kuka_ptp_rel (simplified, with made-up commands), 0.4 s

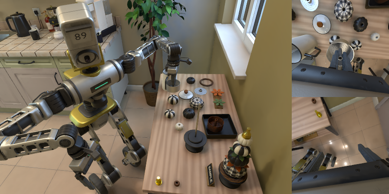R joints 111 72 -102 126 -87 76 -155, 395 -247 164, 26 15 -96, 49 -87 0, 108. L joints 85 102 -67 132 103 -103 60, 255 386 185, 0 0 -100, 47 -88 0, 12. Torso joints 319. Base. Camera 840 -356 831, -59 52 -62, 70 71 -8

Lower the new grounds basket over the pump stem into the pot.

L: PTP_REL {A1 -4.88, A2 20.63, A3 3.72, A4 -3.45, A5 3.26, A6 1.93, A7 -15.65}
L: GRIP(0.2)
